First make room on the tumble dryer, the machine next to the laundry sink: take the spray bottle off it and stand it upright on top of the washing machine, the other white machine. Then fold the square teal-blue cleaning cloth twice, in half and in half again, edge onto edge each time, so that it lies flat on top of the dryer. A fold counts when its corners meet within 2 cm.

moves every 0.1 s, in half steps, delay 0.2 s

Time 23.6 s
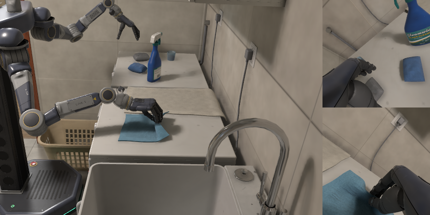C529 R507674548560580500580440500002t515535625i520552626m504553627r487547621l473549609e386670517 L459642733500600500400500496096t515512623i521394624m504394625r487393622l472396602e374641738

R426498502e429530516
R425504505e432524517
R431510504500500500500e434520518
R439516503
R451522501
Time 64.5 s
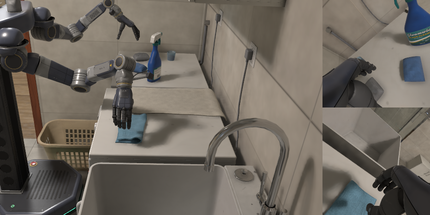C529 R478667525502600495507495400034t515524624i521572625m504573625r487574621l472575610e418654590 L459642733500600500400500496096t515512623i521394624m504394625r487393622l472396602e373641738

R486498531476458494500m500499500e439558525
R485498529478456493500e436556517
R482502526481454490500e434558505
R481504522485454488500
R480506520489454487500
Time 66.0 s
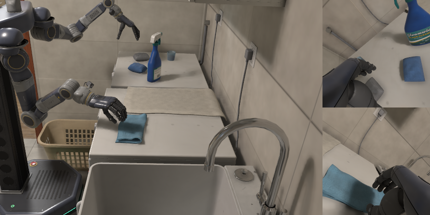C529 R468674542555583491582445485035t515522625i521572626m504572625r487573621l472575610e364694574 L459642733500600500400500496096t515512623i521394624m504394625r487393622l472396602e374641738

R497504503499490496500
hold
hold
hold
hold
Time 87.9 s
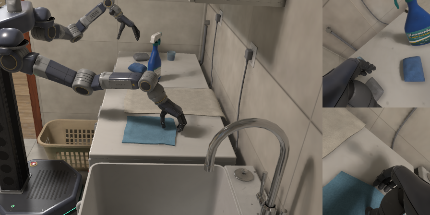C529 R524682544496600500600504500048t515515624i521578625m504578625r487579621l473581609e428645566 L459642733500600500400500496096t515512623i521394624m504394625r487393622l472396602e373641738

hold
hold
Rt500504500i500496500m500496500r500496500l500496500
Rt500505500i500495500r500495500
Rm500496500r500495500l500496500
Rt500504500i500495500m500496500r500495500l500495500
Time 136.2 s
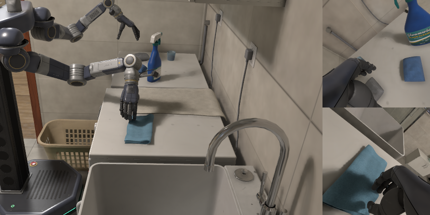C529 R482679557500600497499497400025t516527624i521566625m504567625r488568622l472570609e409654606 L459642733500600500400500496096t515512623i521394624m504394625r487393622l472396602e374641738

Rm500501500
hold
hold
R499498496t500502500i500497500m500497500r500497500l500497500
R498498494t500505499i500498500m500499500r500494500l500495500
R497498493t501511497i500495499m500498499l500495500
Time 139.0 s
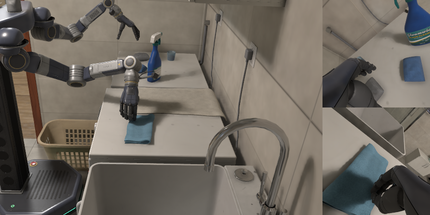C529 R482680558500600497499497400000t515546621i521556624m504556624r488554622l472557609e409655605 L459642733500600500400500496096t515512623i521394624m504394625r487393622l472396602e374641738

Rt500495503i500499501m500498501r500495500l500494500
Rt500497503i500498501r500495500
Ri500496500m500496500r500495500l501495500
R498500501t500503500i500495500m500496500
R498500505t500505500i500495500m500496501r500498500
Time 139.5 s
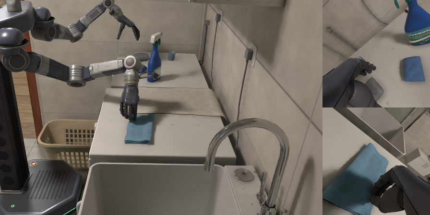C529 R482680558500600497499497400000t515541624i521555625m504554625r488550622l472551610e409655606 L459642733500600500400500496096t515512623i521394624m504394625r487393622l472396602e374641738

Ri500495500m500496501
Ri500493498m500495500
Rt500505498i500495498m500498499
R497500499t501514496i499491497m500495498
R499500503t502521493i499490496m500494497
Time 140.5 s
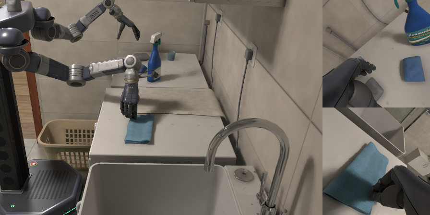C529 R481681561500600497499497400000t514545625i523551626m503548625r487547622l473549610e408655606 L459643733500600500400500496096t515512623i521394624m504394625r487393622l472396602e374641738

hold
R497498499
hold
Ri497488495
R497498499t502516494i497489496m501496498
R499494503504500500500t501506498i498494498m501500499r500504500l499504500
R500490506t501498499i499500499m501505500r500507500l500506500
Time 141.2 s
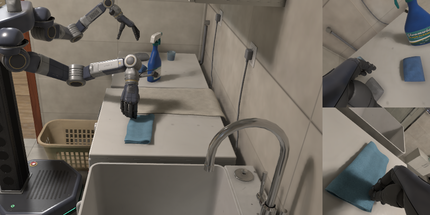C529 R482680562500600497499497400000t514545625i523551626m503548625r488547622l473549610e408655607 L459642733500600500400500496096t515512623i521394624m504394625r487393622l472396602e374641738

R500492506498500501500t501489499i499508499m500511500r500512500l499513501
R500496506496500500500t501496499i500503499m500505500r500505500l500505500
R500498506t501489499i500511500m500510500r500509500l500510500
R500498506t500496500i499505500m501503500r500503500l501503499
R500498506502500499500t500489500i499511500m501510500r500510500l500509499
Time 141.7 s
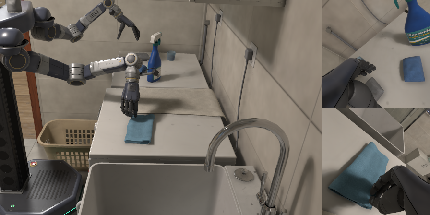C529 R482679564500600496499496400002t515538624i522555625m503556625r487557622l472559610e408654607 L459643733500600500400500496096t515512623i521394624m504394625r487393622l472396602e374641738

R500500506t500495500i499505500m500505500r500505500l500504500
R500500504498500501500t500491500i500509500m500510500r500509500l500509500
R500502504t500496500i500504500m500504500r500504500l500505500
R499504503t500494500i500505500m500506500r500506500l500506500
R496506501499500498500t500497500m500502500r500503500
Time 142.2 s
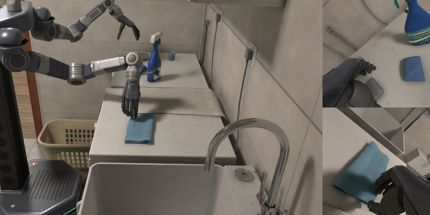C529 R483679566500600496499496400025t515527624i521567626m504567625r487567622l472569609e408653607 L459642733500600500400500496096t515512623i521394624m504394625r487393622l472396602e374641738

R498508501497500499500l500502500
R497506499496500500500
R497506497
R499504496t500502500i500498500r500493500l500493500
R498502494t501507499i500496499m500498499
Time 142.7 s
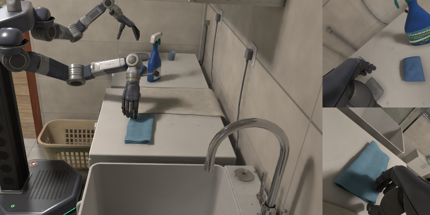C529 R482681567500600493499493400032t515523624i521571626m504571625r487571622l472573609e408654607 L459642733500600500400500496096t515512623i521394624m504394625r487393622l472396602e374641738

R497500493t500501500i500499500m500499500r500495500l500495500
R497498493503500501500t500504499i500497499m500498499r500498500l500498500
R497498493506500500500t500508498i500495499m500498500r500499500l500499500
R497496493511500500500t501513497i500493498m500497499
R499496492515500499500i500494499m500497500r500499500l501499500
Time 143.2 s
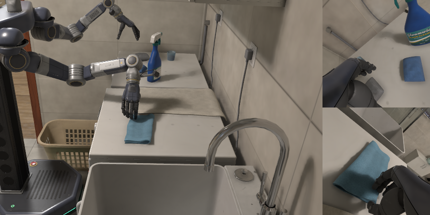C529 R482681566500600495499495400026t515527624i521568625m504569625r487565622l472567609e408655607 L459642733500600500400500496096t515512623i521394624m504394625r487393622l472396602e374641738

R499496492516500498500i500496499m500497499r500498500l501498500
R497498493513500500500t500504499i500497500m500497500r500497500l500497500
R498498494506500500500i500497500m500497500
Rt500503500r500498500l500498500
Rt500503500i500497500m500498500r500498500l500498500
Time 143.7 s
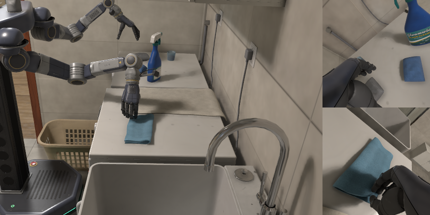C529 R482681564500600507499507400007t516540621i521560624m504564624r487562622l472564609e410653607 L459642733500600500400500496096t515512623i521394624m504394625r487393622l472396602e374641738

Rm500498500r500498500l500498500
R497498499i500497500m500497500r500497500l500497500
R498498501t499499501i500499500m500498500r500497500l500497500
R497496503t499497501
R496496506t499497501i500501500r500498500l500498500
R496496508t500497501r500498500
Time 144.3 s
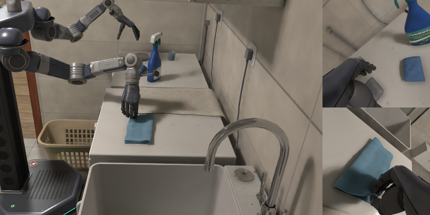C529 R483680565500600507499507400003t516541622i521558624m504561624r487558622l472560609e410652607 L459642733500600500400500496096t515512623i521394624m504394625r487393622l472396602e374641738

R498496507t500497502m500500501
R499498509t500497501i500501501
R497498510t500497501l500499500
R496498506t500494501i500504501m500502500r500507500l500505500
Rl500506500
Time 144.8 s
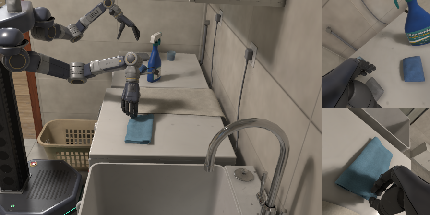C529 R482680567500600507499507400008t515537624i521558624m504561625r487556622l472558609e409652607 L459642733500600500400500496096t515512623i521394624m504394625r487393622l472396602e374641738

R497500499m500502500r500507500l500506500
Rl500504500
hold
R499498498496500501500t500498500i500502500m500502500r500502500l500503500
R500494496485500501500r500502500
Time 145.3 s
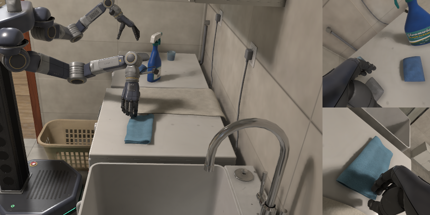C529 R482680568500600507499507400017t515531625i521563625m504563625r487563622l472564609e409652608 L459642733500600500400500496096t515512623i521394624m504394625r487393622l472396602e374641738

R500494494481500501500t500495500i500505500m500505500r500505500l500505500
R499498492487500499500
R500502489493500498500t500494500i500506500m500506500r500506500l500506500e501498502
R501502487496500500500t500495500i500505500m500505500r500505500l500505500e504496499
R501504491t500495500i500505500m500505500r500505500l500505500
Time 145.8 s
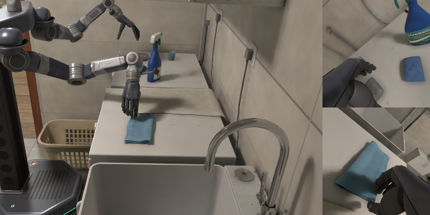C529 R483679567500600496499496400025t515527625i521567625m504567625r487568622l472570609e408654607 L459643733500600500400500496096t515512623i521394624m504394625r487393622l472396602e374641738

R497508493
R498508494504500500500
R499506496
R499504496t500502500i500498500m500498500r500498500l501498500
R497502497502500499500
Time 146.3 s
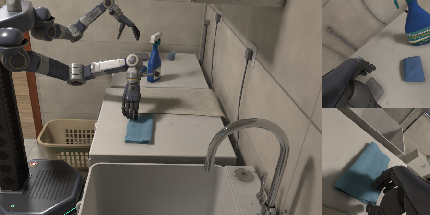C529 R483681565500600495499495400037t515521625i521573625m504573625r487574622l472576609e408654607 L459643733500600500400500496096t515512623i521394624m504394625r487393622l472396602e374641738

R498500494t500503500i500499500m500499500r500494500l500494500
R497500493504500499500t500508499i500497500m500499500r500494500l500494500
R497498493506500500500t500502500i500499500
R497498493509500501500t500506499i500496500m500498500r500496500l500497500
R499498492513500500500t501510497i500493498m500496499r500497500l500497500
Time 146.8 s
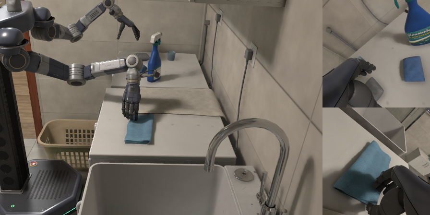C529 R483681564500600497499497400032t515524625i521571625m504571625r487569622l472570609e408654607 L459643733500600500400500496096t515512623i521394624m504394625r487393622l472396602e374641738

R499496492513500500500t501514496i500492498m500495499
R497496493511500500500i500493498r500498500l500498500
R497500493m500497500l500498500
R497500493t500503500i500498500m500498500r500498500l500498500
R497500493496500500500i500498500m500498500l500498500
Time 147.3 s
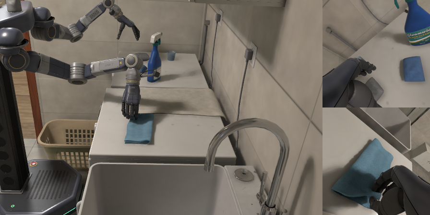C529 R483681563500600507499507400011t516538621i521562624m504566624r487564622l472566609e410652606 L459642733500600500400500496096t515512623i521394624m504394625r487393622l472396602e374641738

R497500493491500499500t500502500i500498500m500498500r500498500l500498500
R499500492489500500500t500503500i500497500m500498500r500497500l500498500
R500500494492500501500m500498500l500498500
R498500494494500500500t500503500i500497500m500497500r500497500l500498500
R497498493t500504499l500497500
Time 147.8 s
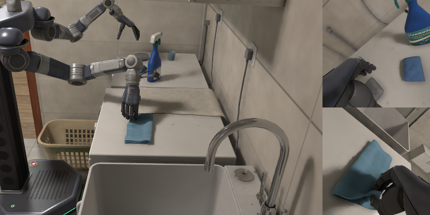C529 R483681561500600503499503400005t516541621i521559624m504563624r487561622l472563609e410653605 L459642733500600500400500496096t515512623i521394624m504394625r487393622l472396602e374641738

Ri500496499m500497499r500498500
Rt500505498i500495499m500497499r500498500l500497500
R497500499r500498500
hold
Rt500506498m500498500r500499500
hold
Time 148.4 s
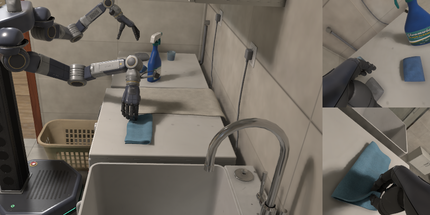C529 R483681560500600500499500400002t516542622i521558624m504559624r487557622l472558609e410654605 L459642733500600500400500496096t515512623i521394624m504394625r487393622l472396602e374641738

Rr500499500
Ri499495498l500499500
Rm500498499
R497500499498500501500
R498496501491500499500
R500492504483500500500
R499492509477500500500t500506498
R499494513470500500500m500499500
R497496516468500499500
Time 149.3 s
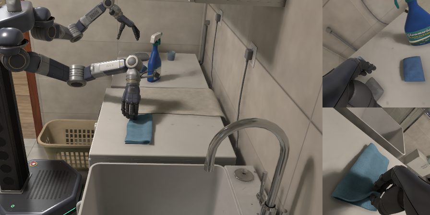C529 R483680561500600493499493400001t516542622i521558624m504558624r487556622l472557609e409655605 L459642733500600500400500496096t515512623i521394624m504394625r487393622l472396602e374641738

R496498517468500499500
R496498518470500500500r500499500
R497500516475500501500
R497500510485500499500
R498500501496500500500i500493498
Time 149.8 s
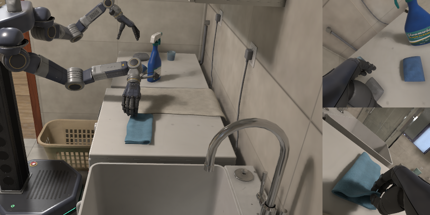C529 R483679564500594467499467406000t516543622i521559625m504558624r487556622l472557609e406659605 L459643733500600500400500496096t515512623i521394624m504394625r487393622l472396602e374641738

hold
hold
Rt500506498l500499500
hold
R498498501498500501500e502492506
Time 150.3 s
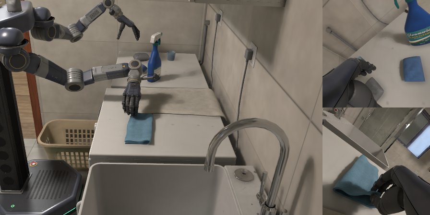C529 R483679565500591458499458409000t516543622i521559625m504558624r487555622l472557609e406660605 L459642733500600500400500496096t515512623i521394624m504394625r487393622l472396602e374641738

R498498505496500500500m500498500
R498500507491500499500
R498502507489500500500
R498500505494500500500r500499500
R497500503498500501500
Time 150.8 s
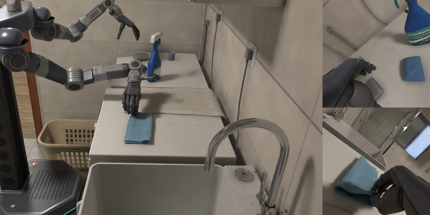C529 R483679567500589455499455411000t516543622i521559625m504557624r487555622l472556609e405659606 L459643733500600500400500496096t515512623i521394624m504394625r487393622l472396602e374641738

hold
hold
R497502497
R496504495
R495500493
R497494493
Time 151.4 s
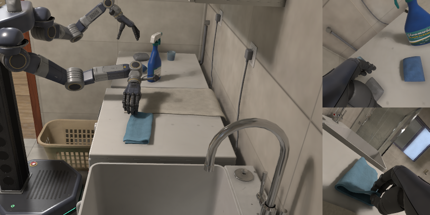C529 R483679568500588452499452412000t516543622i521559625m504557625r487554622l472556609e405659606 L459642733500600500400500496096t515512623i521394624m504394625r487393622l472396602e374641738

R498492494t500503500i500494499m500500499r500502500l500501500
R499494496t499494502i500500499m500503501r500506500l500506500
Rt499489502i500503500m500505501r500509500l501507500
R497498499t499488502i500504500m500505501l500507500
R498498501t500489501i500507501m500506500r500507500l500507500
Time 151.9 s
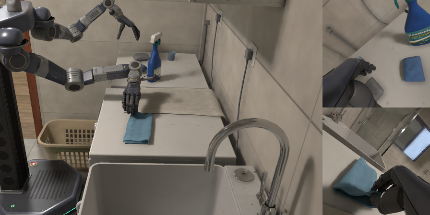C529 R482679567500588452499452412001t516542623i521559625m504558624r487556622l472558609e405660605 L459642733500600500400500496096t515512623i521394624m504394625r487393622l472396602e374641738

R499496503t500495501i500504501m500504500r500504500l500504500
R498496505t500494500i500505500m500506500r500506500l500506500
R496496508t500497500m500503500r500503500l500503500
R497494510t500494500i500505500m500505500r500505500l500506500
R499492509t500497500i500503500m500502500r500503500l500503500
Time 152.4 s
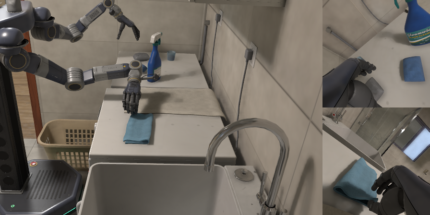C529 R483678568500588452499452412022t515528625i521565626m504565625r487566622l472567609e405659606 L459642733500600500400500496096t515512623i521394624m504394625r487393622l472396602e374641738

R498488505t500494500i500505500m500505500r500506500l500506500
R497484503t500496500i500504500m500504500r500504500
R498488501
hold
hold
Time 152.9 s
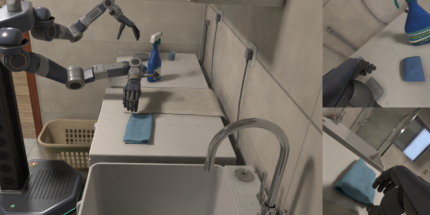C529 R482676570500588452499452412035t515521624i521572625m504572625r487573622l472575610e406658607 L459643733500600500400500496096t515512623i521394624m504394625r487393622l472396602e374641738

R499490485504500500500t500497500i500503500m500503500r500503500l500503500
R501480468511500500500t500494500i500506500m500506500r500506500l500506500
R502472437521500499500
R506472406532500499500e524482485
R509482381542500499500e540470475
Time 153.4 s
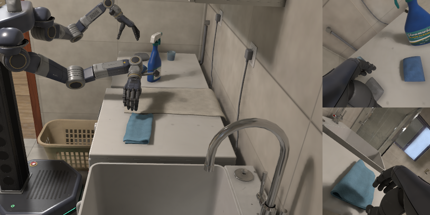C529 R483673567499589455499455411043t515518624i521576626m504576625r487576622l472579610e406657606 L459643733500600500400500496096t515512623i521394624m504394625r487393622l472396602e374641738

R509494369547500500500e554462456
R508506367544500498500e557460440
R507514376540500498500e555458430
R506514406530500500500
R504508441519500499500
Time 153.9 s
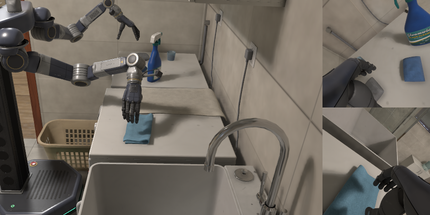C529 R485670541499599488499488401049t515515624i521579625m504579625r487580622l472582610e418649597 L459642733500600500400500496096t515512623i521394624m504394625r487393622l472396602e374641738

R500504472510500498500
hold
hold
hold
R498512494
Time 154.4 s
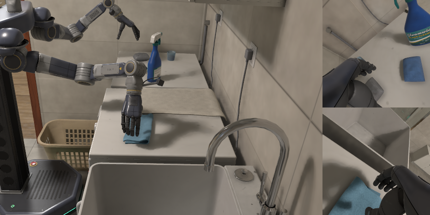C529 R487673523500600509499509400049t515515624i521579625m504579625r487580622l472582610e424644586 L459642733500600500400500496096t515512623i521394624m504394625r487393622l472396602e373641738

R497528493
R498538494
R497538497497500499500
R497530497
R497520499
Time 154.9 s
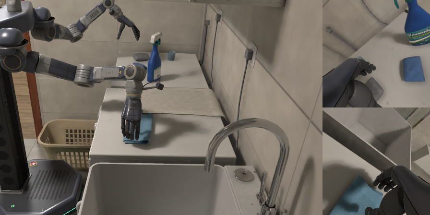C529 R487678523500600509499509400049t515515624i521579625m504579625r487580622l472582610e424647586 L459642733500600500400500496096t515512623i521394624m504394625r487393622l472396602e374641738

R499510498
R499506498
hold
Rt501500500
Rt501506500i500496500m500496500r500496500l500497500
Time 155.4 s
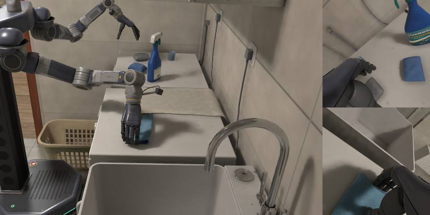C529 R487683522501600507499507400050t514514624i521579625m504579625r487580622l472582610e422650586 L458642733500600500400500496096t515512623i521394624m504394625r487393622l472396602e374641738

Ri500495500m500495500r500495500l500496500
Ri500495500r500495500
Rt500505500i500495500m500495500r500495500l500496500
Ri500495500m500496500r500494500l500496500
Rt500505500i500495500m500496500r500494500l500496500
Rt501505500i500495500m500496500r500494500l500496500
